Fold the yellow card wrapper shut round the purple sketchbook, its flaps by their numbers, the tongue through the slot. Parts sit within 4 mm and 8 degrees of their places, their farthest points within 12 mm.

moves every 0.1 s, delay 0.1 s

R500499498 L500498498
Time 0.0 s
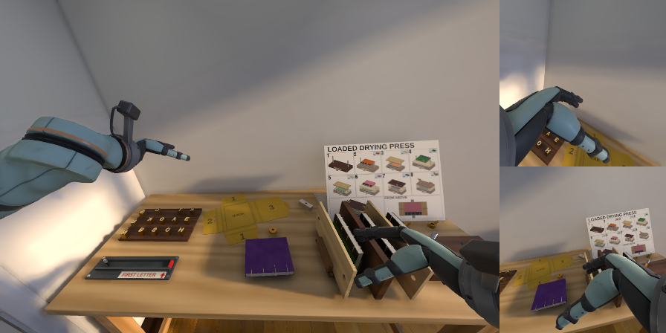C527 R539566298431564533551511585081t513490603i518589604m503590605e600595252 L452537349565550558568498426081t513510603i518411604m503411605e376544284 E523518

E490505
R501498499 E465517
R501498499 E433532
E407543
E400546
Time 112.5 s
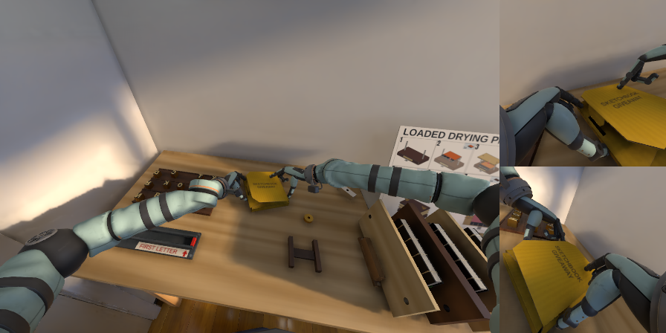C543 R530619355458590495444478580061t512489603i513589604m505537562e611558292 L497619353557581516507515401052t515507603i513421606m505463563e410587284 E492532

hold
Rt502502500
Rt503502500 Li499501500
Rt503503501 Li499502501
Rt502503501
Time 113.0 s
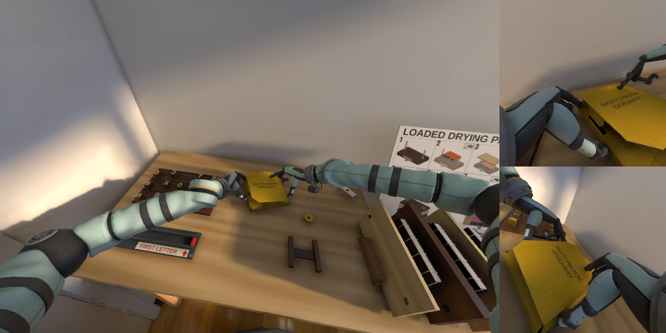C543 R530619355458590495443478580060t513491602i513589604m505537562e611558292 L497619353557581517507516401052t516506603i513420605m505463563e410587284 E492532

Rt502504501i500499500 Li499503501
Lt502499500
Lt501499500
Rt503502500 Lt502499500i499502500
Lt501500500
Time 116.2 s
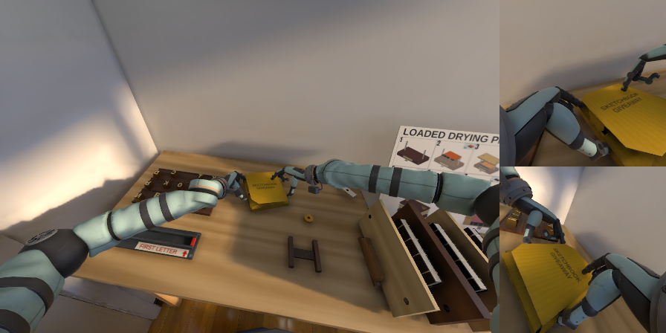C543 R530619355457590496444477580053t514492602i513578606m505537562e611558291 L497619353557581517507516401052t517506603i513421606m505463563e410587284 E492532

R502499499i500498500 Li499502500
R502499500i500499500 Li498502500
Rt503501500i500501499
Rt500500501 Li498502500
Rt500498501
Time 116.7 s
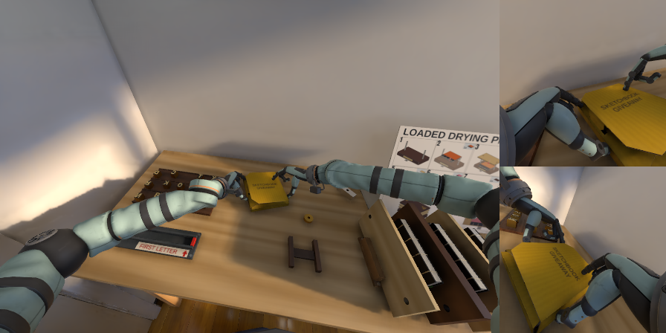C543 R531619355456590496444476579052t517493602i514578606m505537562e612559291 L497619353557581517507515401052t517506603i513420606m505463563e410587284 E492532

Rt498499501i500501500 Li498502500
Rt497498500
Ri499500500
hold
R500499499t499499500
R502499499501500500500
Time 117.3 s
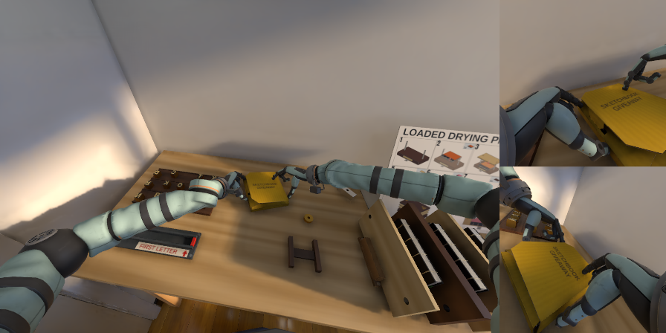C543 R531619355456590496444476579055t513490603i513579606m505537562e612559291 L497619353557581517507515401052t517506603i513420606m505463563e410587284 E492532

R503498500
Li499501500
R500499499
Ri500499500
hold
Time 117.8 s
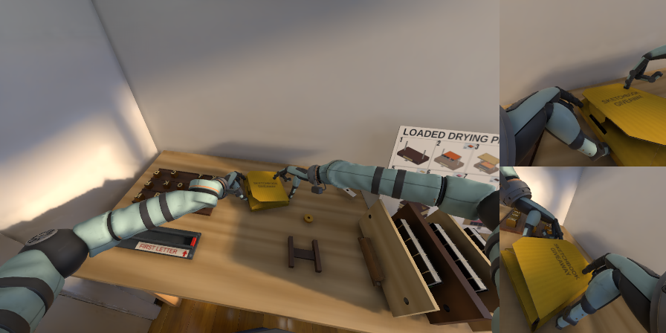C543 R532618355456590497444475579056t513490603i513579606m505537562e613560290 L497619353557581517507515401052t517506603i513420606m505463563e410587284 E492532

Ri500498501
Li498502500
hold
hold
R500500499499500499500
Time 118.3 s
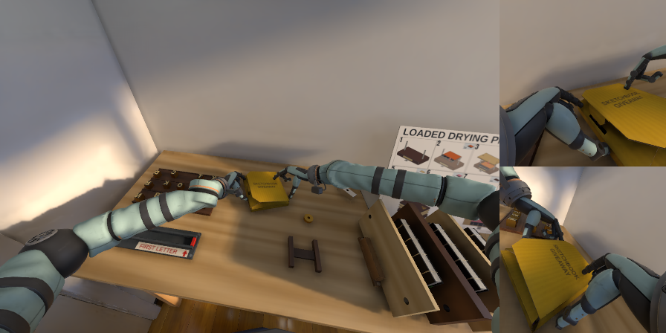C543 R532618355456590497444475579056t513490603i513579606m505537562e613560290 L497619353557581517507515401052t517506603i513420606m505463563e410587284 E492532

R500500500498500498500i500499500
R500500500498500498500i500500499
hold
R499500499i500501500 L499501499
Li498503500
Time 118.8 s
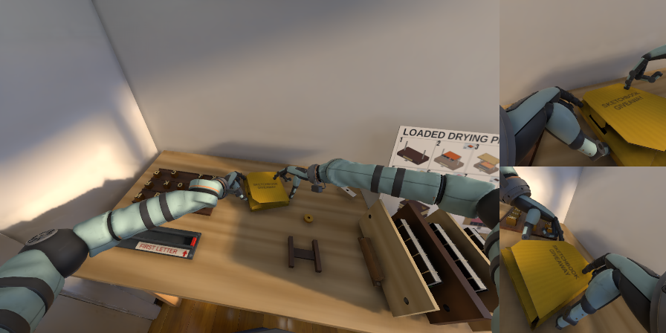C543 R532619356458591495444478580056t513490603i514580605m505537562e612559291 L497619353557581517507515401052t517506603i513420606m505463563e410587284 E492532

Ri500499500
hold
Ri499499500 Li499504501
hold
Ri499498501
R499500499498500499500
R500501499497501498500
